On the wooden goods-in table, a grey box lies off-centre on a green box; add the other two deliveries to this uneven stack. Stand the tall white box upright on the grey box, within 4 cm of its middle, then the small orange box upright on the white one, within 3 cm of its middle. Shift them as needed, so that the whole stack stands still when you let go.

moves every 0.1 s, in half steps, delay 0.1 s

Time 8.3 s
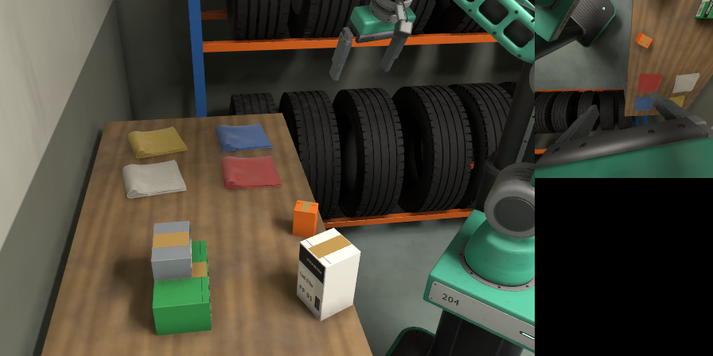C533 R548596498485591539408502461110e625576450

hold
R498508486496504501500
R496520465489508504500
R492538436478518509500
R489550415468528513500
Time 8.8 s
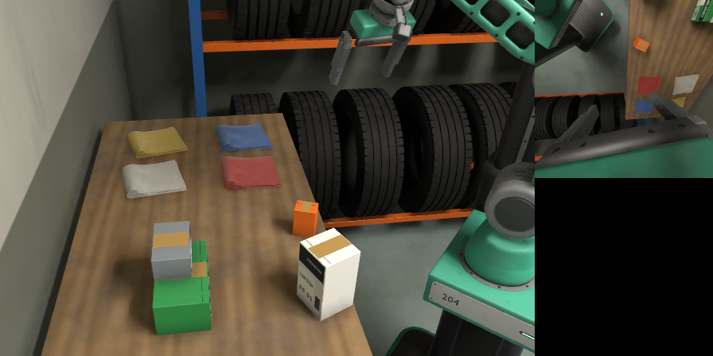C533 R547599493485592536407498465110e626576450

R487556405461540516500
R485556404459548518500
R485556406458554520500
R484556410458558520500
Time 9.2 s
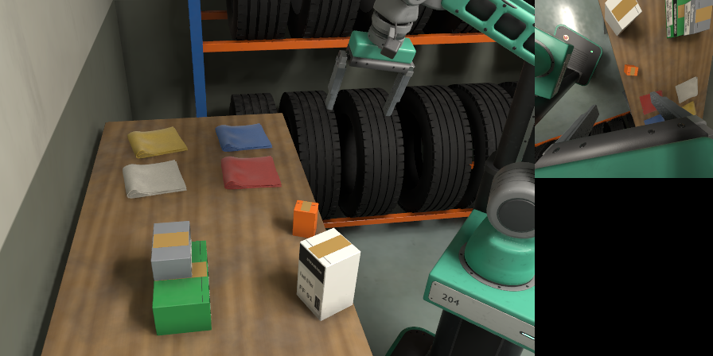C533 R545610476483597517402483494110e633576446

R485556408457562517500
R483558408457562515500
R500500500500500500500
hold
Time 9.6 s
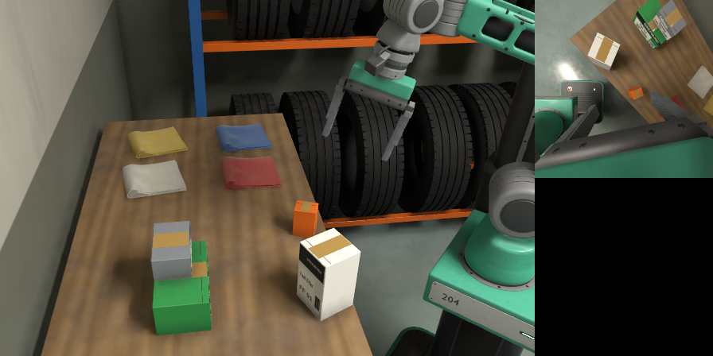C533 R543619460476597501408477533110e644575444

hold
hold
hold
hold
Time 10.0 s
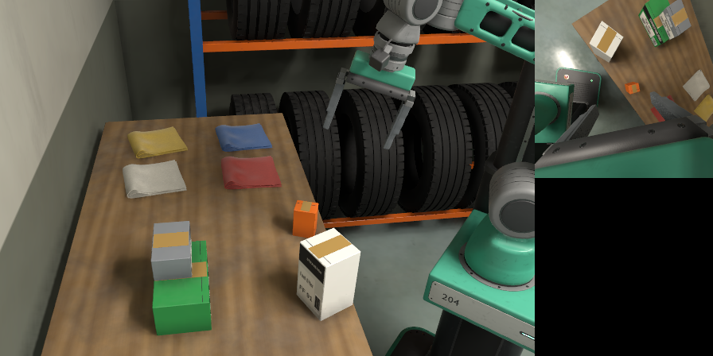C533 R544616464478597505405477522110e642575444

R496502497498502500500
R492508485494506501500
R482522461486516502500
R474534437479526505500
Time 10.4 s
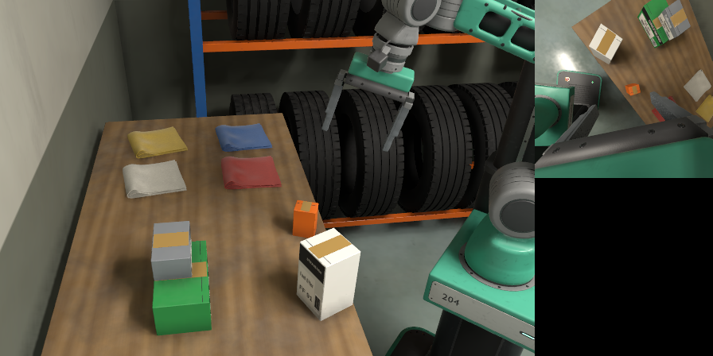C533 R542618461477597502406478528110e642574444

R469550416471536503500
R469560404467544503500
R474570400465550500500
R481576404468552499500
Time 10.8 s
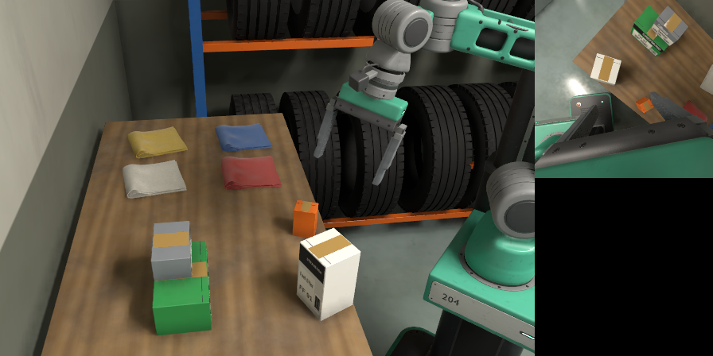C533 R537629444475596489419485556110e643573447

R491576416472552499500
R499570433476546498500
R504560452482538499500
R503544468488528498500
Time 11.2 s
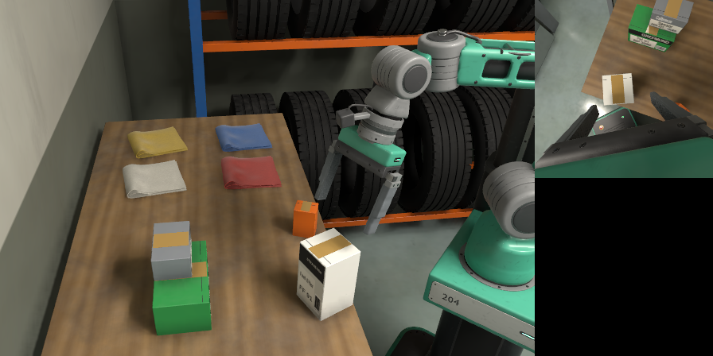C533 R536641431473595483438497578110e645575450

R503524482
R501508494498506500500
R500502500
hold
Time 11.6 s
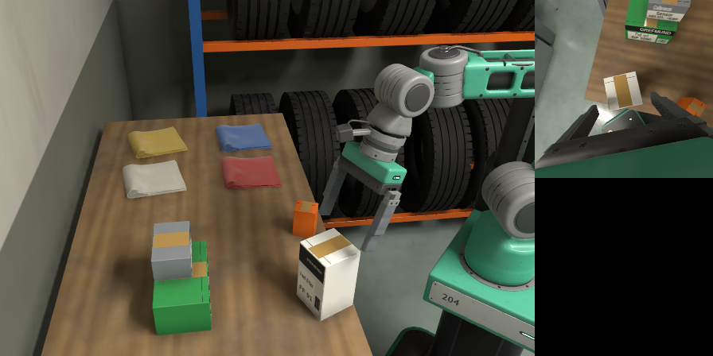C533 R536646428471594482446500584110e647576451

hold
R488520496
R479540491500498500500
R472564485
R470574485
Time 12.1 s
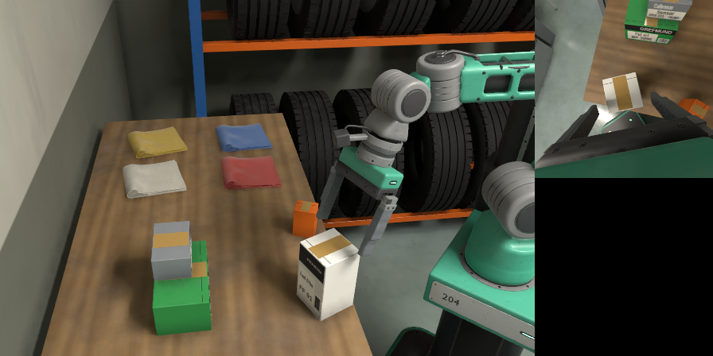C533 R535649427472594482446500584110e645576451

R472578485
R476572486500500502460
R482556489500500502460
R487542492500500502460
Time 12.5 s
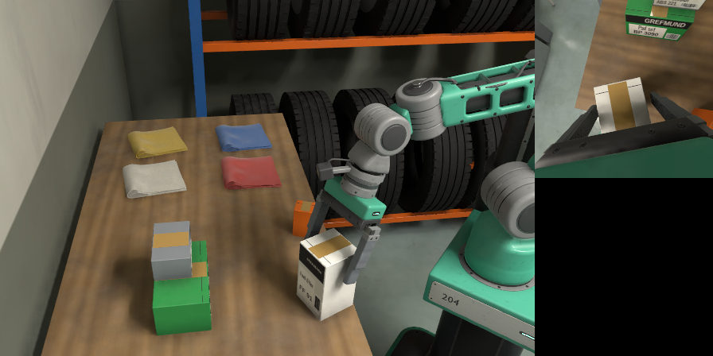C533 R529664424472594482446500584110e636576451

R492522497500500502460
R498510500500500502460
R500500500500500502460
R500500500500500500460
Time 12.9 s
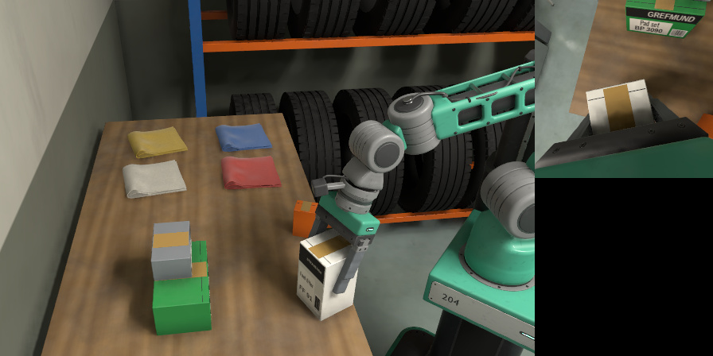C533 R527669423471594481445500584080e634576451

R500500500500500500490
R500500500500500500490
R500498500500500500490
hold
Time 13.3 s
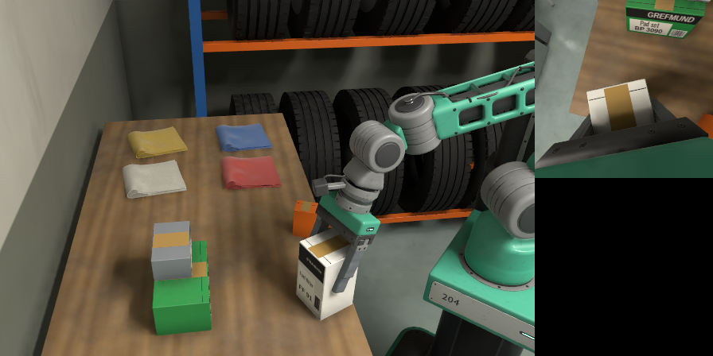C533 R527669423471594481445500584080e634576451

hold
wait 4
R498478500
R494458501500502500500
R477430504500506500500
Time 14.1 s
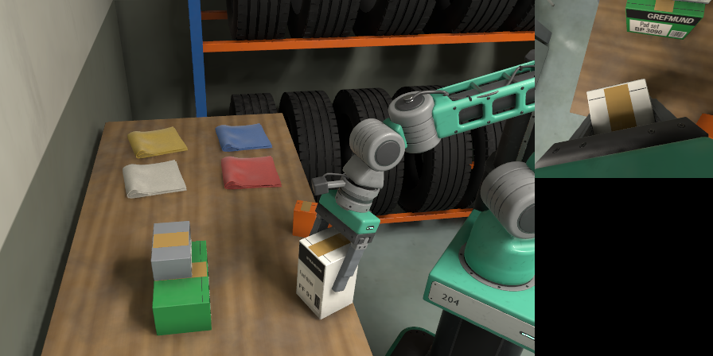C533 R527667423471594482445500584080e634576451

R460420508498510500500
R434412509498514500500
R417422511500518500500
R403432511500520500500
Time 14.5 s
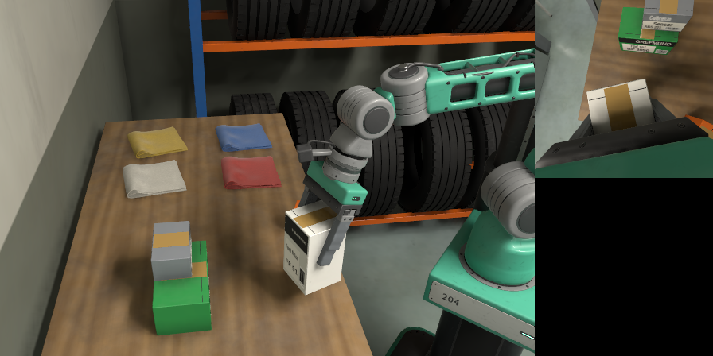C533 R518652424470594483452501588080e630574451

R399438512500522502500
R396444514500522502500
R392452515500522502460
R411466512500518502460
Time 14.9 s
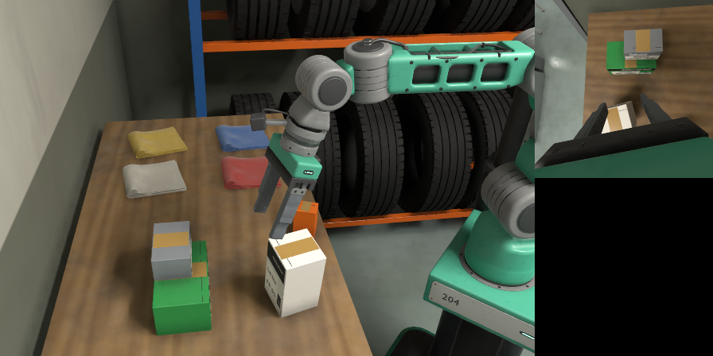C533 R496638427468594488467501594070e609573448

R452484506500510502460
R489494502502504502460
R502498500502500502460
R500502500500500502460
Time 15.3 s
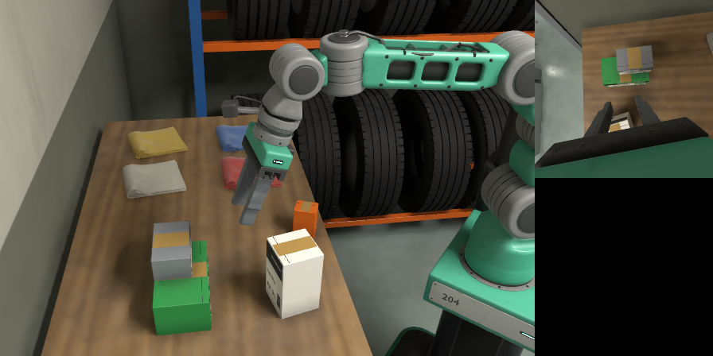C533 R489636428468594490471500596040e603574448

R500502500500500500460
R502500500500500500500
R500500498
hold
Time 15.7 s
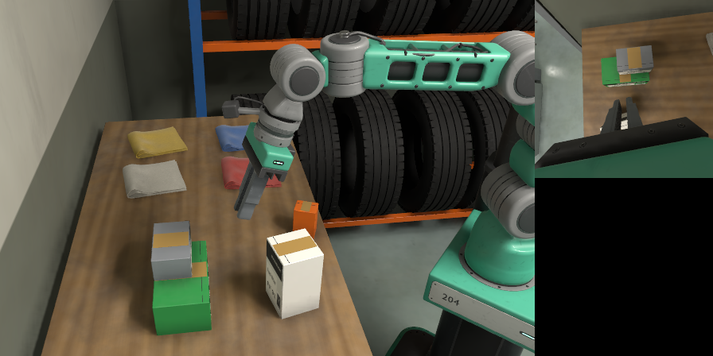C533 R490636428467594490471500596008e604574448

hold
R526502500500498500540
R555506501500496500540
R587510500500494502540
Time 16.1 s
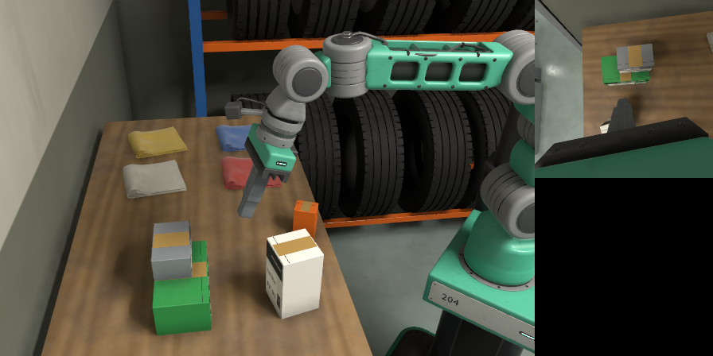C533 R492637428467594490470500596000e605574448

R604514499500490500540
R606522497500490500540
R598528498500490500540
R570536495500492500540
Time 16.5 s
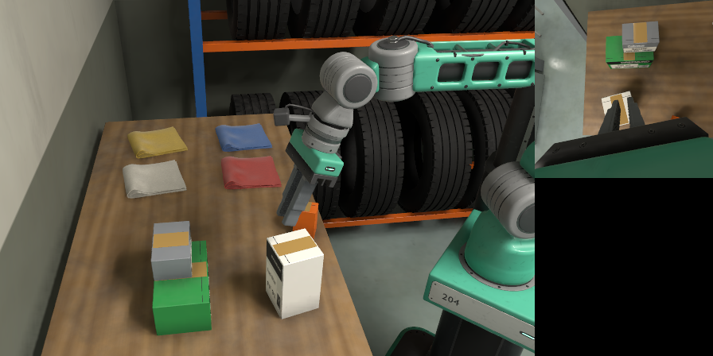C533 R514641428466593487464500593026e628572450

R541538495500494498540
R517526497500498498540
R506512499500500498540
R502502500500500498540
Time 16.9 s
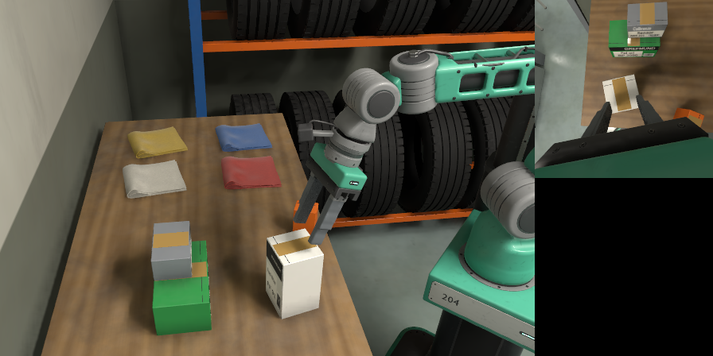C533 R519646427467593487462500593058e633573451

R500500500500500498540
R498500500500500500539
hold
R500500500
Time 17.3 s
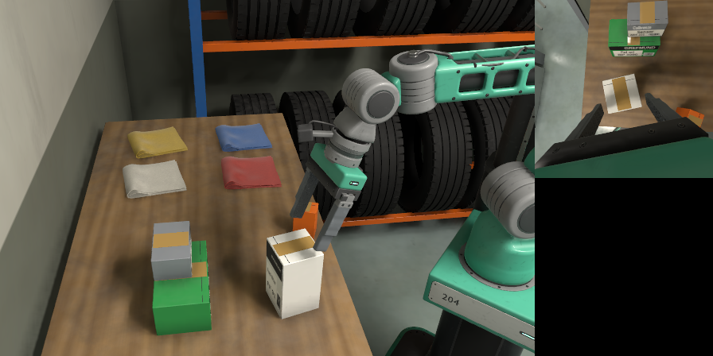C533 R519646427467594487462500593094e633573451

hold
hold
R492520497
R485542493
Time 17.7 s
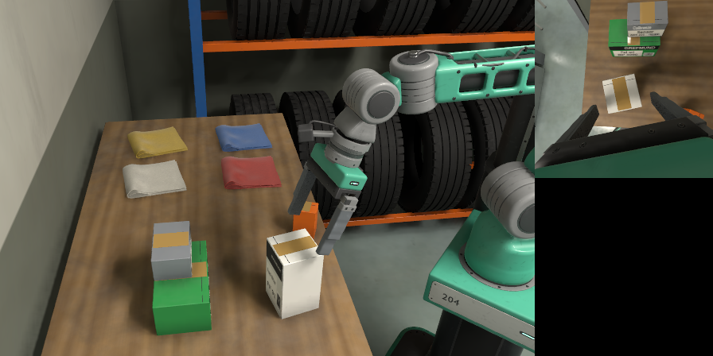C533 R519646427467593487462500593110e633573451

R477566490498500498500
R473572490
R473576490
R475568490500502502460
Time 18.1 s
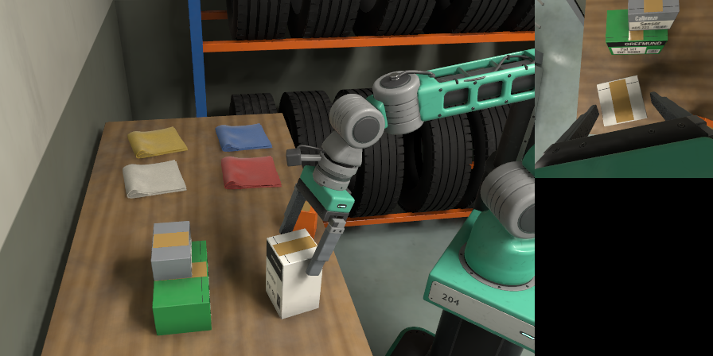C533 R515659425468594486462501593110e626574450

R481554491500500502460
R487538494500500502460
R492522497
hold
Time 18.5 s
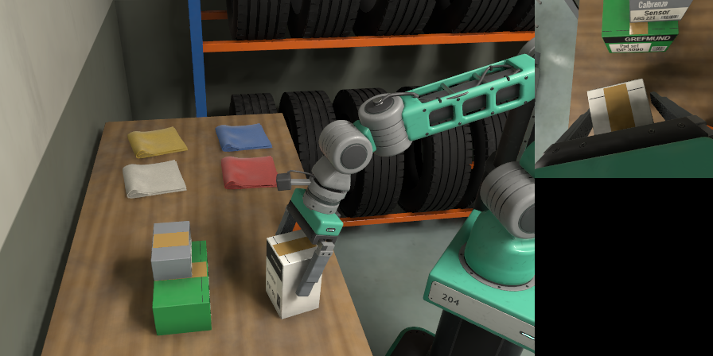C533 R511669424468594486462501593109e620575449

R500500500500500500460
R500500502500500500460
R500500502500500500460
R500500500500500500460
